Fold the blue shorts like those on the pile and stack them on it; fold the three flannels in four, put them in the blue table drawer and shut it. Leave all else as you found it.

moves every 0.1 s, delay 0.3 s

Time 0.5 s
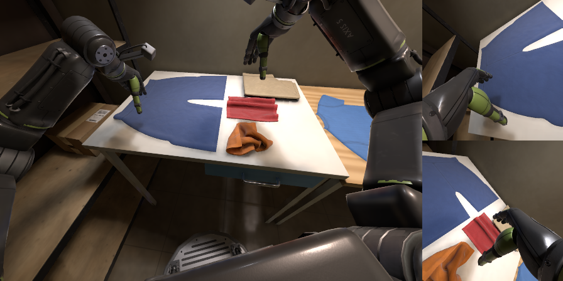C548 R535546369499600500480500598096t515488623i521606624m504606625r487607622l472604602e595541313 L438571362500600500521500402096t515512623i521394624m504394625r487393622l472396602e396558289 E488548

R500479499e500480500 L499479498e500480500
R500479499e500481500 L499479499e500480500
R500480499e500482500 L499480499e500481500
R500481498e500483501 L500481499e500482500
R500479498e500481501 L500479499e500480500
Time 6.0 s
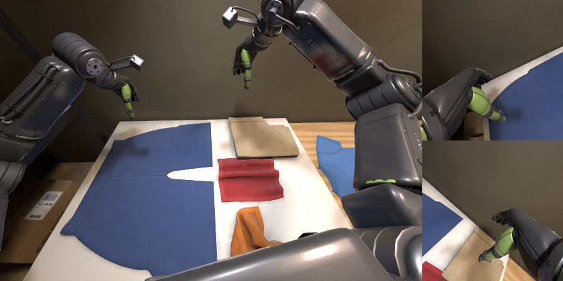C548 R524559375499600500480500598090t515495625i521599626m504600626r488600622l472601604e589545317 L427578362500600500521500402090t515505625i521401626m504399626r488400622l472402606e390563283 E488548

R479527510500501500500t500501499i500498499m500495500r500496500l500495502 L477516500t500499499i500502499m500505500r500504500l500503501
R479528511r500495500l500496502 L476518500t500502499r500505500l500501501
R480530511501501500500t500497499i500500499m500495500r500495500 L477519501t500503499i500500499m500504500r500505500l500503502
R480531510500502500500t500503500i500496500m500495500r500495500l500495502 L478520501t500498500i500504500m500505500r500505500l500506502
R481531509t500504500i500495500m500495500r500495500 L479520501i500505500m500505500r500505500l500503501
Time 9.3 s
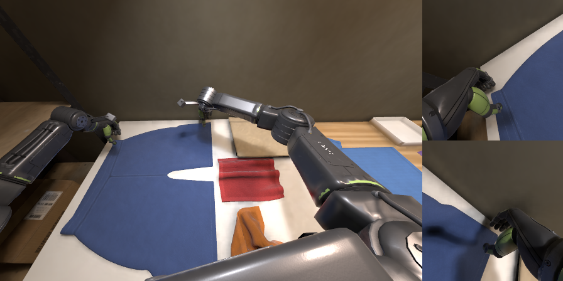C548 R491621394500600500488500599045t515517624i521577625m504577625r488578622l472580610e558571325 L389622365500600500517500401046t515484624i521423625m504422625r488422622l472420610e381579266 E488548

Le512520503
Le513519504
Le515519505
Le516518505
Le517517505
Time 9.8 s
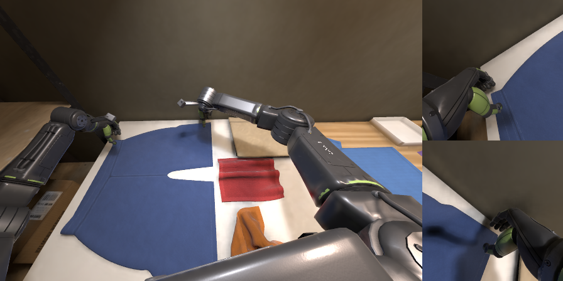C548 R491622394500600500488500599045t515517624i521577625m504577625r488578622l472580610e558571325 L389622365500600500517500401046t515484624i521423625m504422625r488422622l472420610e385587267 E488548

Le519517507
L501499499e515512506
hold
hold
R500501499 L501500499500501500500
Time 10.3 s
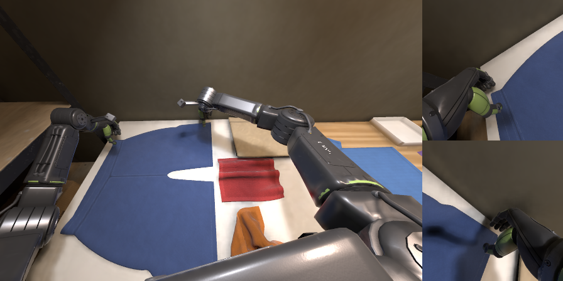C548 R491621394500600500488500599045t515517624i521577625m504577625r488578622l472580610e557571325 L389622365500600500517500401046t515484624i521423625m504422625r488422622l472420610e394597269 E488548

R500503500 L501502499
R501505501 L501505499500501500500
R501507501 L501506499501502500500
R501508501 L501507498501502500500
R501508501 L501507498500502500500
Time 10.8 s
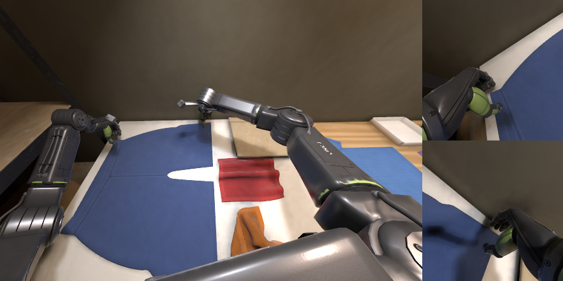C548 R490623394500600500488500599045t515517624i521577625m504577625r488578622l472580610e557571325 L389623365500600500516500401046t515484624i521423625m504422625r488422622l472420610e395598270 E488548

R501507501 L501507499
R501507501 L501507499500501500500
R501505500 L501505499
R501503500 L501503499500501500500
R501501500
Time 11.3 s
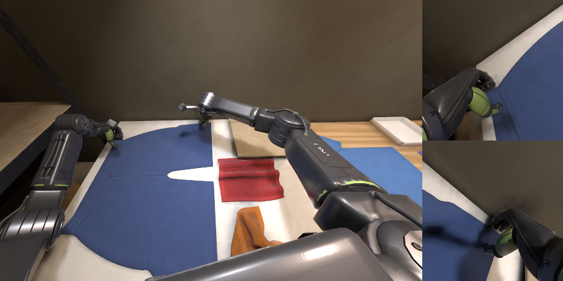C548 R491627396500600500488500599045t515517624i521577625m504577625r488578622l472580610e556573325 L389627365500600500513500401046t515484624i521423625m504422625r488422622l472420610e395600268 E488548

hold
L501499499
hold
Lt499500500
hold
R501499499
L500499499
Rm500501500 Lt500501500
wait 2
R501500499 L501500499t499501501
R501501499 L501501499
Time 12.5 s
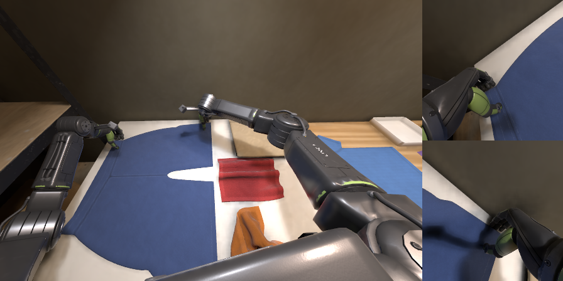C548 R490629396500600500488500599045t515517624i521577625m504577625r488578622l472580610e555574325 L389629365501600500512500401046t515483624i521423625m504422625r488422622l472420610e395600268 E488548

R501502499 L501502499
Rt500499500 L501503499
R500502500
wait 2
R501501499r500496500l500496500 Lt500500499r500504500l500504500
Rt500509500i500496500m500498500r500494500l500493500 L500502499t500491499i500504500m500502500r500506500l500506500
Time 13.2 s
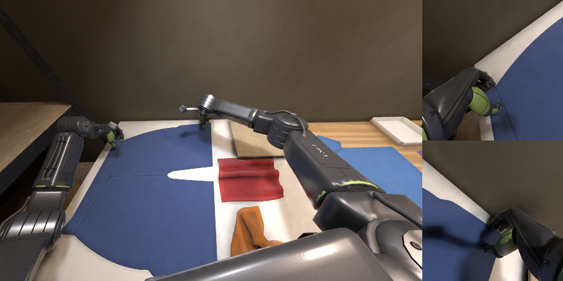C548 R490629396500600500488500599045t515517624i521577625m504577625r488578622l472580610e555575325 L389629365501600500512500401045t515483625i521423625m504422625r488422622l472420610e395600268 E488548

Rt501519497i500490499m500495499 L500501499t501481496i500509499m500505499
Rt502530492i500485497m500491498r500497500 Lt502471492i500514497m500507498
Rt502526492i500486497m500491498r500495500l500496500 Lt502473491i500514497m500508498r500503500l500503500
Rt501511497i500492499m500493499r500494500l500494500 Lt501486496i500508498m500506499r500505500l500504500
R501498499t499497503i500499501r500493500l500493500 Lt500501502i500502500m500504500r500506500l500506500
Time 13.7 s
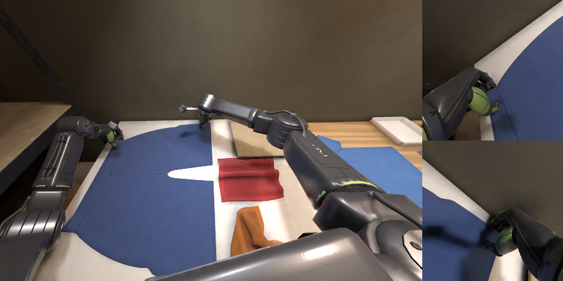C548 R490629396500600500488500599028t516528623i521570625m504573625r488572622l472574610e555574325 L388629365501600499512499401030t516472623i521430625m504426624r488427622l472426610e395600269 E488548

Rt499492504m500498501r500494500l500494500 Lt499506504i500500501m500502501r500505500l500505500
Rt499492503i500501501r500495500l500495500 Lt499508504i500499502r500504500l500504500
Rt499494502m500499501 Lt499507503i500499501m500500501
Rt499494502i500502501m500500501r499500500l501500500 Lt499507502i500498501r499500500l500500499
Rt499491502i500505501m500502501r500505500l500505500 Lt499510502i500496501m500499501r500497500l500497500
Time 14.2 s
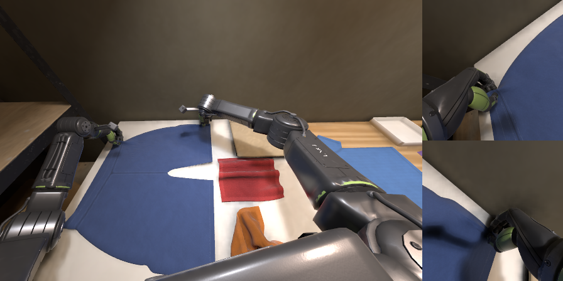C548 R490630396500600500488500599009t516539621i521561624m504565624r488563622l472565610e555575325 L388630365501600500512500401009t516459620i521437624m504433624r488434622l472433610e395600268 E488548

Rt500490502i500507501m500504501r500507500l500508500 Lt499512502i500495501m500498501r500495500l500495500
Rt500490502r500506500 Lt500511502
Rt500492501i500504500m500504500 Lt500509502
Rt500498501i500501500m500500499r500496500l500496500 Lt500504501i500501500r500504500l500503500
Rt500505500i500497500m500497500r500493500l500493500 Lt500497499i500504499m500502499r500506500l500506500
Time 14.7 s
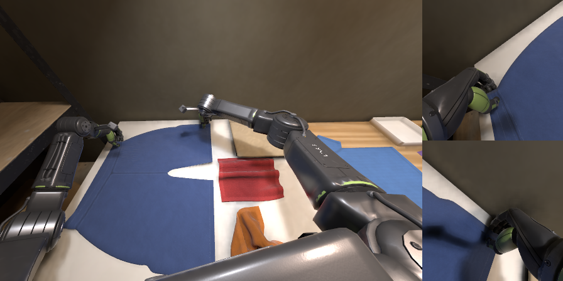C548 R490629396500600500488500599023t515529624i521568625m504568625r488568622l472570610e555574325 L388629365501600500512500401024t515470623i521432625m504431625r488431622l472430609e395600268 E488548

Rt500500501r500498500l500498500 Lt500500501i500503500m500503500r500502500l500502500
Rt500506499m500499500r500498500l500498499 Lt500496500i500502500m500501500r500503500l500503500
Rt500498500m500499500r500503500l500502500 Lt501491498i500504499m500502499
Rr500502500 Lt501487496i500507498m500504499r500504500l500504500
Rt499498500r500498500l500498500 Lt501489497
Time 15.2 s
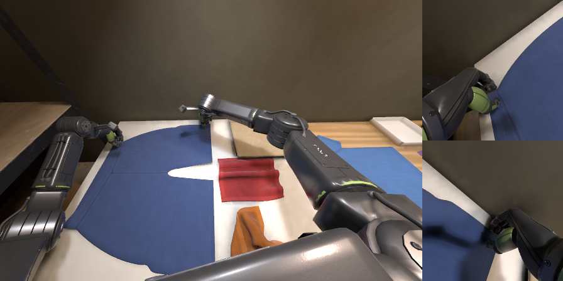C548 R490629396500600500488500599021t515530624i521566625m504566625r487564622l472566609e555574325 L388629365501600500512500401021t515470624i521435625m504433625r488435622l472433609e395600268 E488548

Rt500507498i500496499m500499499r500495500l501496500 Lt501487496i500507498m500504499
Rt501515496i500492498m500497499 Li500506498m500504499r500501500l500501500
Rt502520493i500490497m500495498 Lt501495498i500505499r500502500l500502500
Rt502515495l500499500 Lt500498500i500504500r500502500
Rt501511496i500494498m500496499r500499500l500498500 Lt500497499i499504499r500502500l500502500
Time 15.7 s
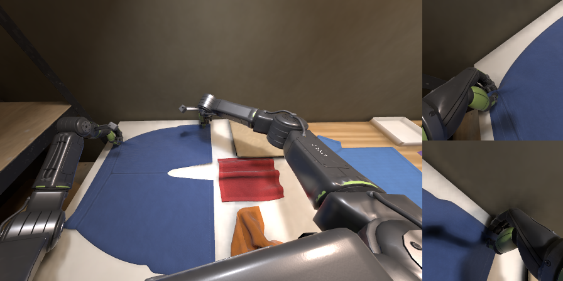C548 R490630396500600500488500599012t515536622i521562624m504564624r487562622l473564610e555574325 L389630365501600500512500401002t516457620i521441624m504438624r488439622l472437609e396600268 E488548

Rt501513494i499491497m500495499r500498500 Lt501491497i499507498m500503500r500502500l500502500
Rt501514494i499490497r500498500l500498500 Lt501488495i499509497m500504499r500502500
R501499499t501515494i499489497m500495499r500498500l500498500 L501500499t502483493i500512496m500505499
Rt502516493i500488496r500498500l500498500 Lt502482492i500513495m500505498r500502500l501501500
Rt502516492m500495498r500497500l500497500 Lm500505498l501502500
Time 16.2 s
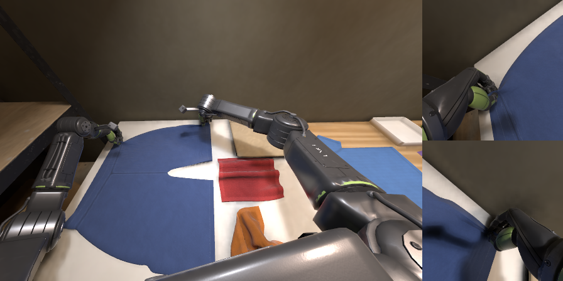C548 R490630396500600500488500599000t517545620i520559624m504559624r487559622l473561610e555575325 L389630365501600500512500401001t516457621i521442624m504441624r488442622l472440609e395600268 E488548

Rt502517492i500486495m501494498r500497500 Lt502482491i499514495m500506498r500502500l500502500
Ll500502500
Lt502481491
Rt501518491r500499500l500499500 Li499515495r500501500l500501500
Rm500495498 Lm500505498l500501500
Ri498485495 Lt502480490m500506498r500502500l500501500
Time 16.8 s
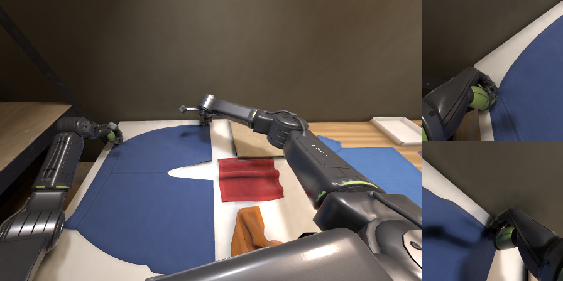C548 R490630396500600500488500599000t518545621i522559625m505557624r487555622l473558610e555575325 L388630365501600500512500401000t516456621i522442625m504443624r488445622l473443609e395600268 E488548

Li498515494l500501500
R501499499m500495498r500499500l500499500 L501500499l500501500
R501494498t502519491m500494498 L501497498t502479490i498516494
R501488497i500485494 L501493497
R501482496t502520491i500484494r500499500l500499500 L501489496m501506498r500501500l500501500
R501477494 L501486495
R501474492t501520490e505493501 L500483493
R502473491i498483493m500495498r500499500l500499500 L500482492i499517493
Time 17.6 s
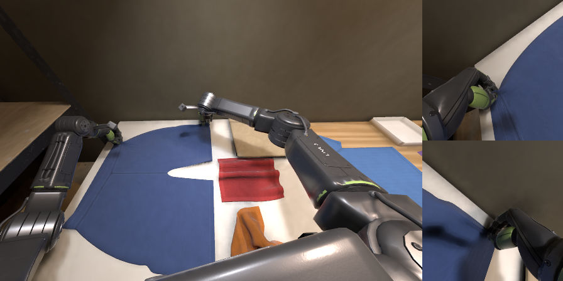C548 R490626395500600500488500599000t517545621i521559625m504555624r487554622l472556610e556573325 L389628364501600500512500401000t516456622i521442626m504444624r488447622l472445609e395600267 E488548

R502471489t501520490 L501481491
R501470487 L502481490
R502470484 L501481489t502478489r500501500
R502470482i499482493 L501481488
R502470481 L501482487m500506497
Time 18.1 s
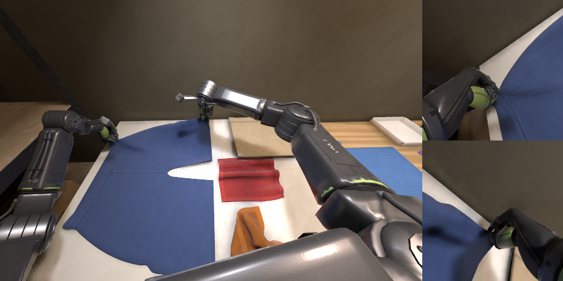C548 R491611390500600500488500599000t517546622i521559625m504554624r487552622l472554610e561567326 L389618360500600500512500401000t517456622i522442626m504445624r488448622l472446609e392598266 E488548

R501472480m501495498 L501483486l500501500
R501474479l500499500 L501484486
R502476480r500499500 L501485487
R502479481 L501487488
R502483483 L501490489
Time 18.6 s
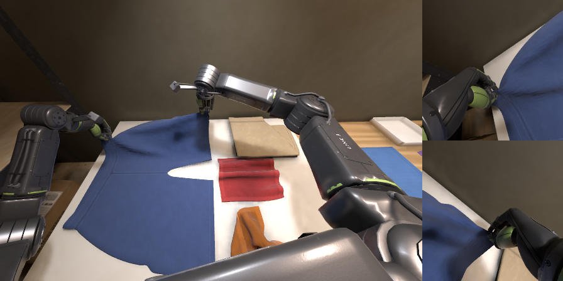C548 R491595379500600500488500599000t516546622i520559626m504554624r487552622l472554610e565560326 L389609353500600500512500401000t517455622i522442626m504445624r488449622l472447609e389597263 E488548

R502486485 L501492490
R502489488 L501493492
R501493493 L501495496
hold
hold
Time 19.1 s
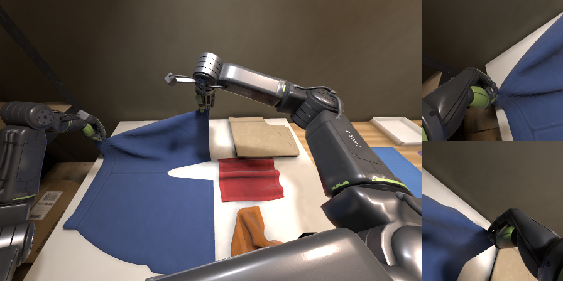C548 R491587371500600500488500599000t516546622i520559626m504554624r487551622l472553610e567556326 L389605348500600500512500401000t517455622i522442626m504445624r488449622l472447609e386596260 E488548

hold
hold
hold
hold
hold
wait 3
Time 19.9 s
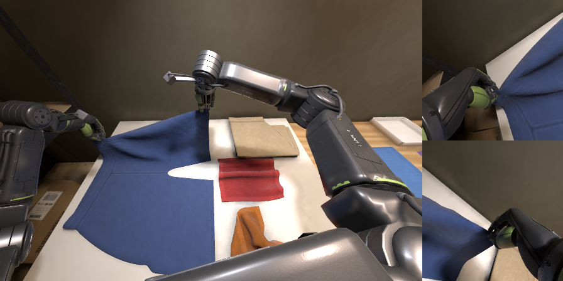C548 R491587370500600500488500599000t516546622i520559626m504554624r487551622l472553610e567556326 L389604348501600500512500401000t517455622i522442626m504445624r488449622l472447609e386596260 E488548

R502495495 L501498497
R502491490 L501497496
R501487486e499498500 L501496494
R501485484 L501495493
R501484482 L501495493
R502482481 L501496493
R501482481 L501496492
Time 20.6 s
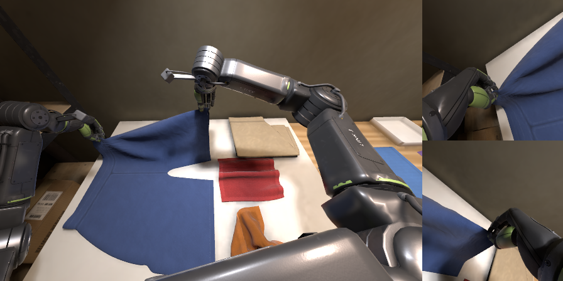C548 R491582365500600500488500599000t516546622i520559626m504554624r487551622l472553610e567554326 L389603346501600500512500401000t517455622i522442626m504445624r488449622l472447609e385596259 E488548

R501484483 L501496493
R501487486 L501497494
R502490489e501489499 L501497496
R502494494e501491499 L501497498
Re499498500
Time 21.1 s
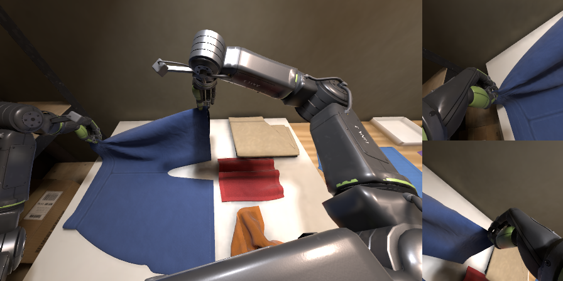C548 R491574357500600500488500599000t517546622i520559626m504554624r487551622l472553610e567550326 L389602343501600500512500401000t517455622i522442626m504445624r488449622l472447609e384596257 E488548

R501499499
L501499499
hold
hold
hold
